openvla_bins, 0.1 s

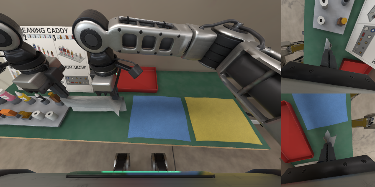R -93 9 351, -1 61 79, -5 79 -61, 2. L -286 2 358, 0 61 79, 6 -79 61, 2. Base. Head 0 52. Camera 410, 0 -62 -79

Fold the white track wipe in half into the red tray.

128 127 126 128 128 128 0 128 127 126 128 128 128 0 128 128 128 128 128
